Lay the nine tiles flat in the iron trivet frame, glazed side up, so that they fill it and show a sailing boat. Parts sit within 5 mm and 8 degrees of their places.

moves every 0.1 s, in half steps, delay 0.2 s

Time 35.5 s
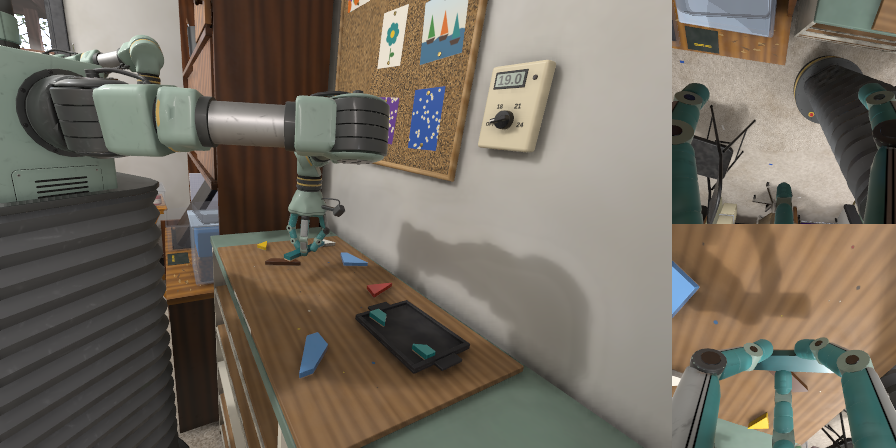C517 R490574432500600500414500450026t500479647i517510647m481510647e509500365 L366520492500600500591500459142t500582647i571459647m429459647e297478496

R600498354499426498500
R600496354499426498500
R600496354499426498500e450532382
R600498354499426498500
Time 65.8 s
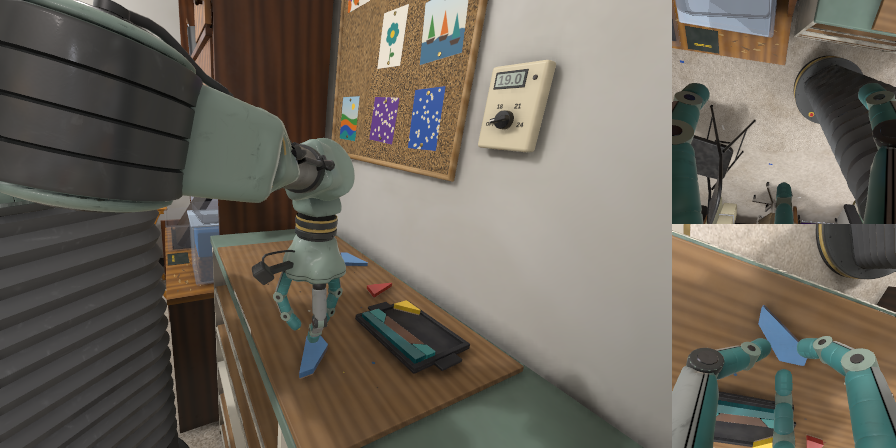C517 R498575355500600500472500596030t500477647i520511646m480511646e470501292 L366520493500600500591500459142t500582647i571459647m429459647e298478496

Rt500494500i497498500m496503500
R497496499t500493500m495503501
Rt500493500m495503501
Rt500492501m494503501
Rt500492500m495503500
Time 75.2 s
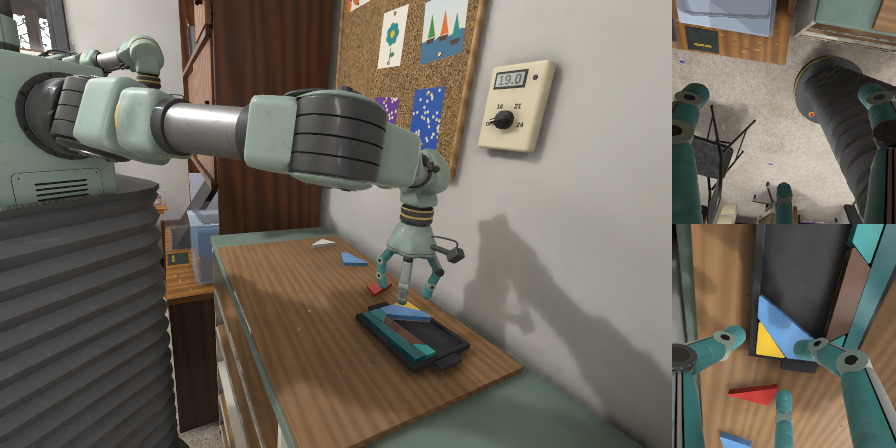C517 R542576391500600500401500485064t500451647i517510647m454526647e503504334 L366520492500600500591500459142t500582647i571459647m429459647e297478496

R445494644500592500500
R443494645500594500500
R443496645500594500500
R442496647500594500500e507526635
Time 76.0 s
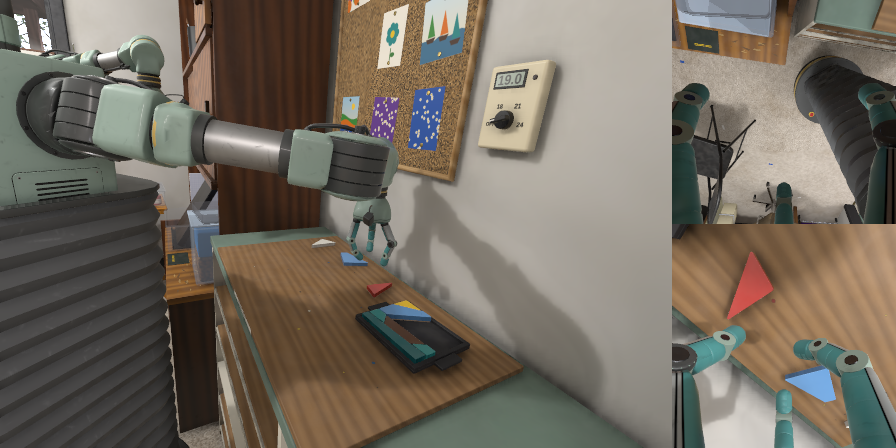C517 R526574435500600500430500571064t500451647i517509647m454526647e509513366 L366520493500600500591500459142t500582647i571459647m429459647e297478496

R470498572500548500500
R481498544500530500500
hold
R494498507
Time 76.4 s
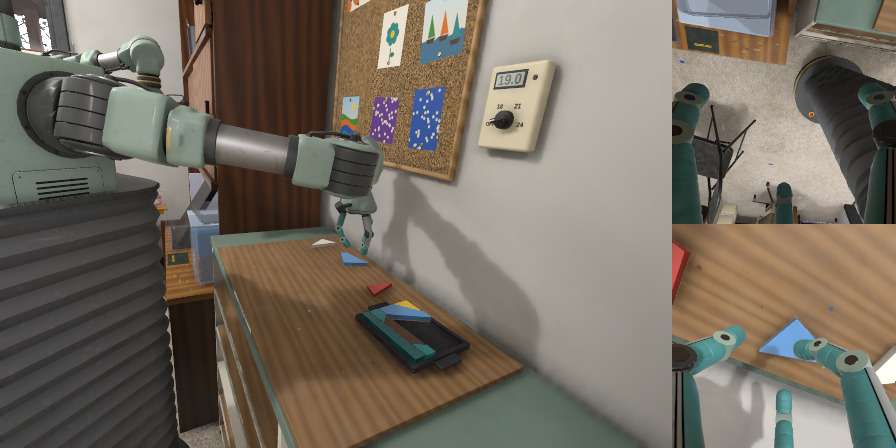C517 R520574452500600500461500592064t500451647i517509647m454526647e507516382 L366520493500600500591500459142t500582647i571459647m429459647e297478496

hold
hold
hold
hold
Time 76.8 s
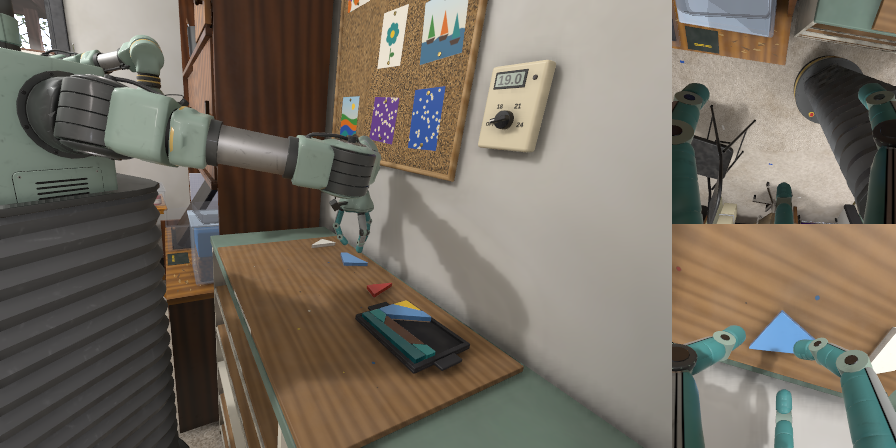C517 R519574455500600500467500594064t500451647i517509647m454526647e506516385 L366520492500600500591500459142t500582647i571459647m429459647e297478496

hold
R497504499t500508500i515508500m507496500
R497512499t500512500m511494500
R497522499t500511500
R497528499m510495500
R497530499t500502499i499500499m502499500
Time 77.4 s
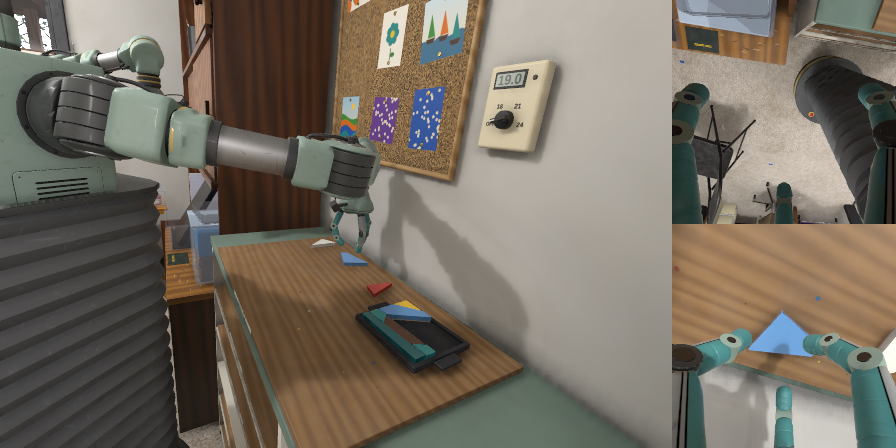C517 R519576455500600500467500594062t500460647i528516647m461522647e506517385 L366520493500600500591500459142t500582647i571459647m429459647e297478496

R497532499t500505499i493497498m505497499
R497532499t500501500i500501500m502498500
R497532499
R497530499
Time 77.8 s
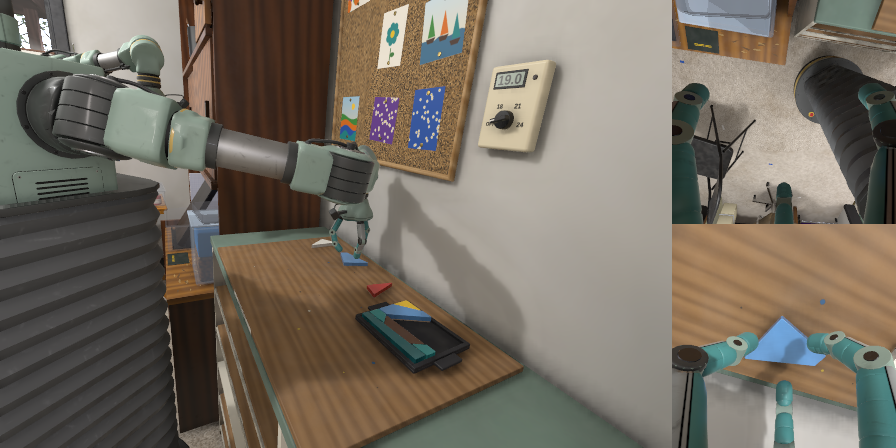C517 R519581455500600500467500594053t500465646i527516646m467519646e506519385 L366520493500600500591500459142t500582647i571459647m429459647e297478496

R497526499
R497516499
R497508499i501500500
hold
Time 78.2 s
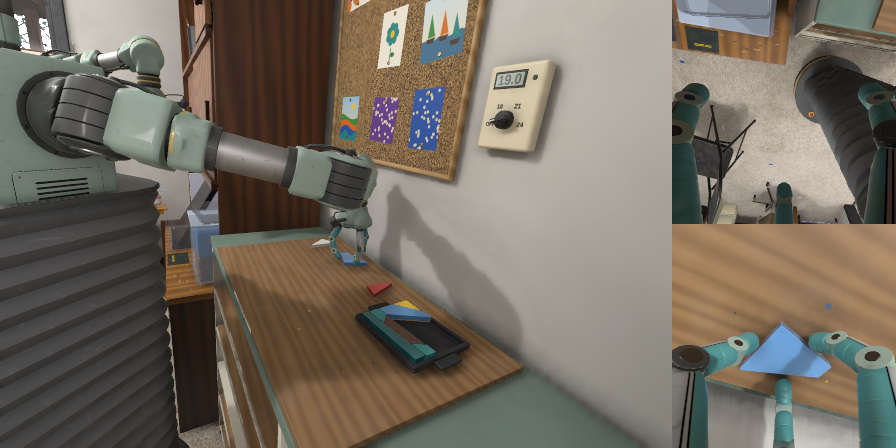C517 R519586455500600500467500594055t500465647i530518647m469518647e505522385 L366520493500600500591500459142t500582647i571459647m429459647e297478496

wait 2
Rt500505500i496498500m504498500
hold
Rt500505500i496498500m504498500
Rt500501500i496497500m504498500
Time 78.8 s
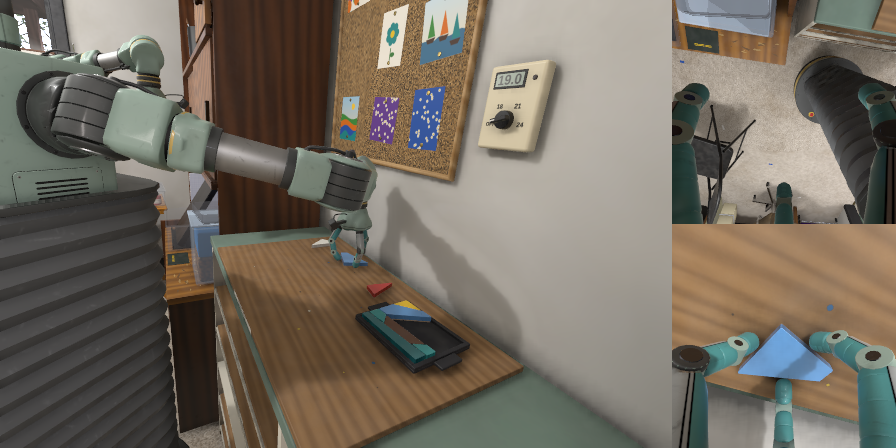C517 R519587455500600500467500594052t500467647i530517647m470517647e505523385 L366520493500600500591500459142t500582647i571459647m429459647e297478496

Ri496497500m504498500
Rt500502499i498499499m502499499
Rt500506498i494497498m506497498
Rm505497498
R497488499
R497472499
R501456491501496497500m505497498
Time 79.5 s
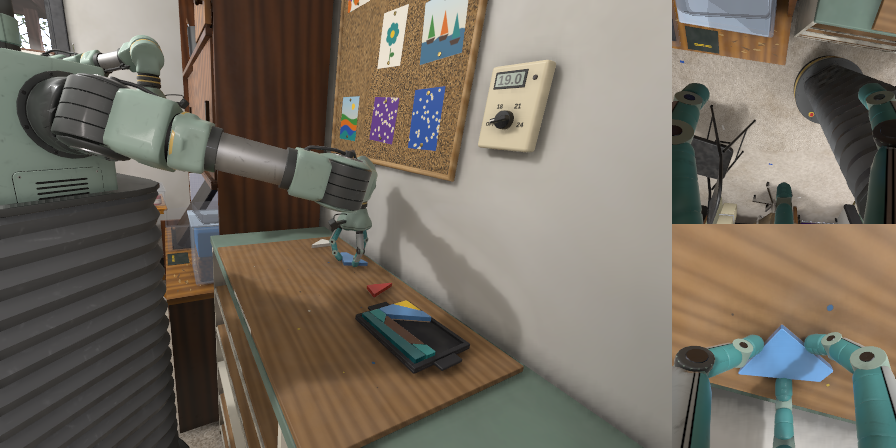C517 R519587455500600500467500594045t500470646i527515647m473515646e505523385 L366520493500600500591500459142t500582647i571459647m429459647e297478496

R507442478501488497500
R518440452502470499500
R530442424500452500500
R543456395500432500500
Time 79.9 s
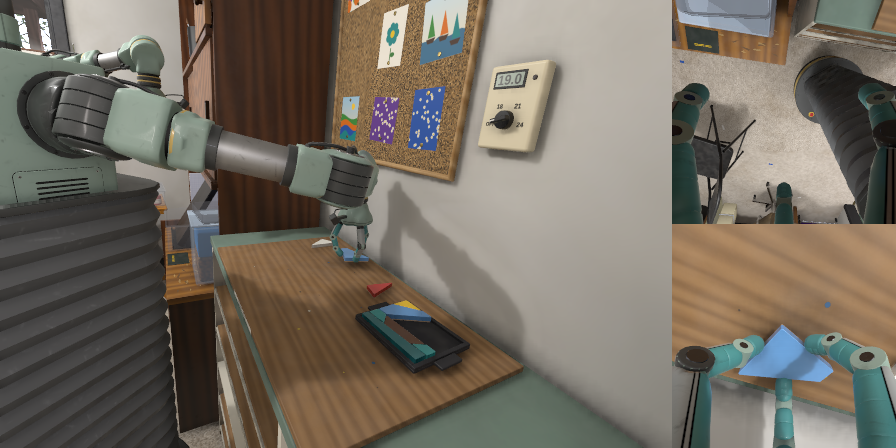C517 R519582454501600500465500594045t500470646i527515647m473515646e506520384 L366520493500600500591500459142t500582647i571459647m429459647e297478496

R554468369500416500500
R561482354500404500500
R564488346500398500500
R566494343497396499500
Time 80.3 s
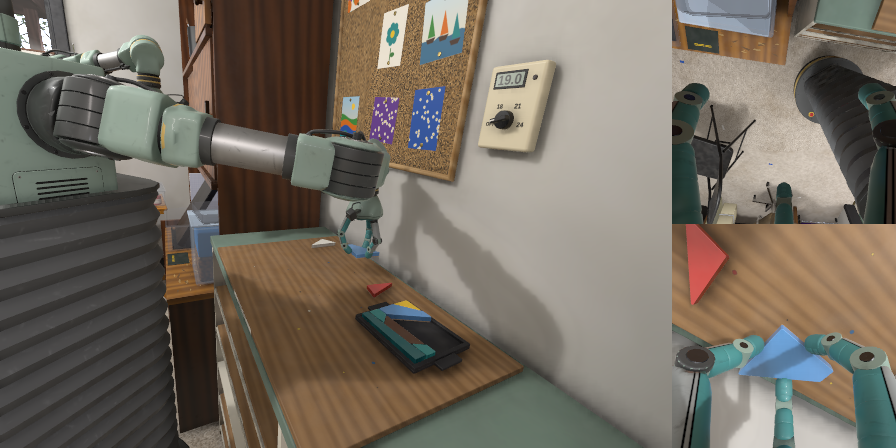C517 R526575438501600501434500575045t500470646i527515647m473515646e509513366 L366520493500600500591500459142t500582647i571459647m429459647e297478496

R566496343497394499500
R566496343497394499500
R566496343500394500500
R566496343500396500500
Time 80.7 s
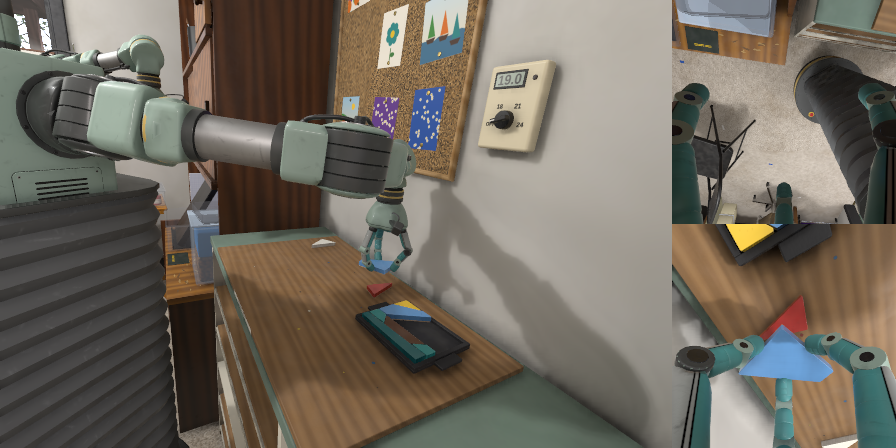C517 R536574417500600501407500536045t500470646i527515647m473515646e508509352 L366520492500600500591500459142t500582647i571459647m429459647e297478496

R566498343500396500500
R563502349499400498500
R559506359499406498500
R548512380499420498500
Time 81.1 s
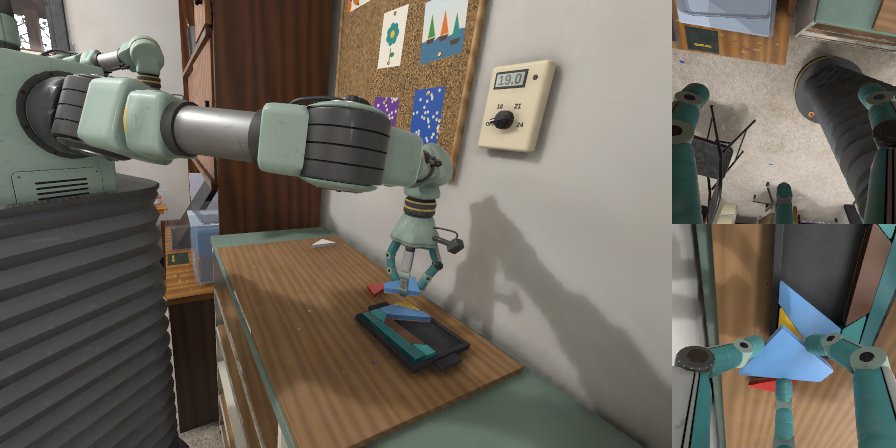C517 R546574393500600500402500482045t500470646i527515647m473515646e504505337 L366520492500600500591500459142t500582647i571459647m429459647e297478496

R538514406499436498500
R525514437499456498500
R514508464499474498500
hold
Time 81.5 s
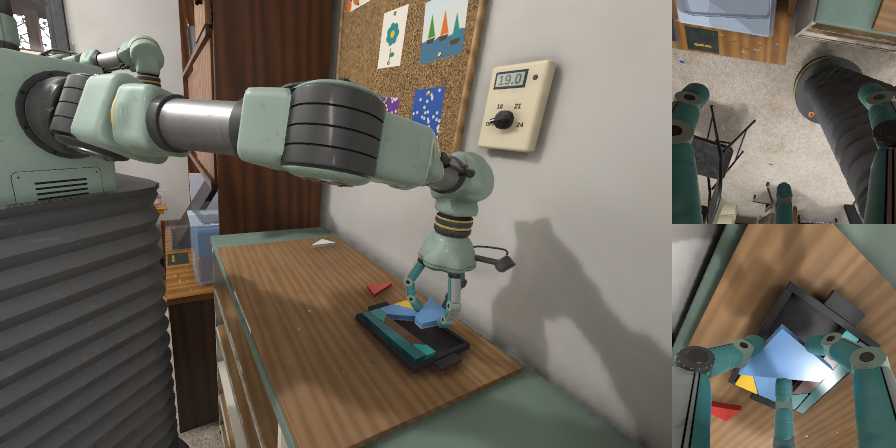C517 R555577372500600500422500438045t500470646i527515647m473515646e501502329 L366520492500600500591500459142t500582647i571459647m429459647e297478496

hold
hold
hold
R497502499500498500500
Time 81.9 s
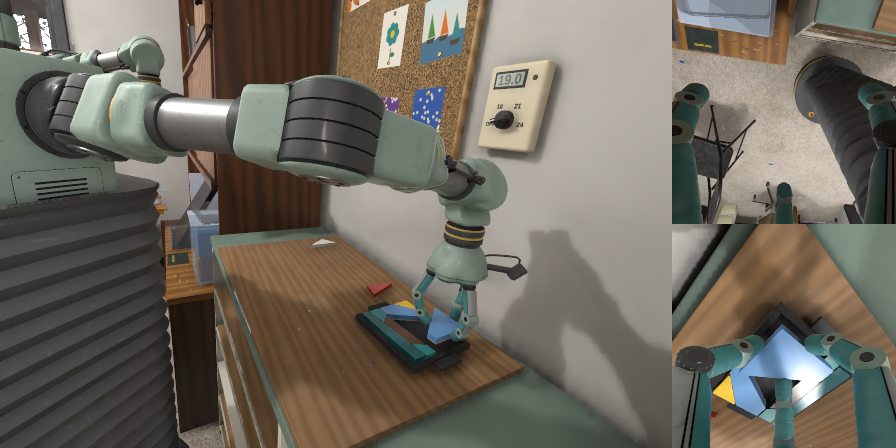C517 R557578369501600500427500431045t500470646i527515647m473515646e501502329 L366520493500600500591500459142t500582647i571459647m429459647e297478496

R500510500501498502500t500503499i495497498m504497499
R500516500i496498498m503498499
R500520500t500502500
R498518501i497498499
R497516499
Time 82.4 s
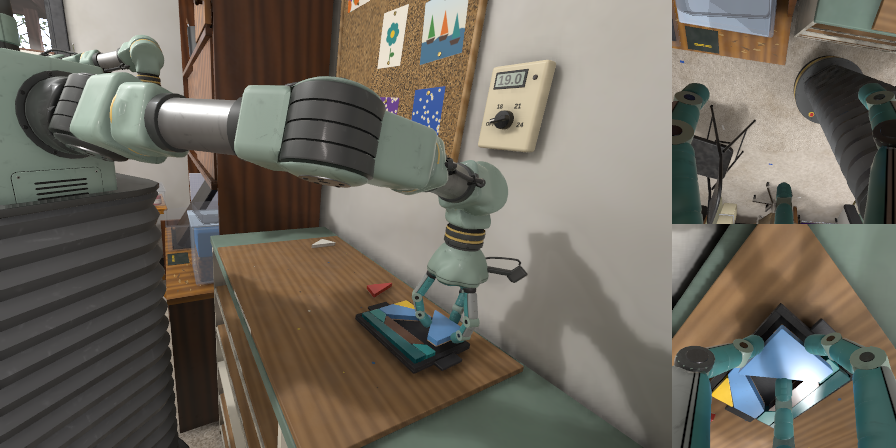C517 R557579369500600500428500431045t500470646i526515646m473515646e501502329 L366520492500600500591500459142t500582647i571459647m429459647e297478496

hold
R497504499m503498499
hold
hold
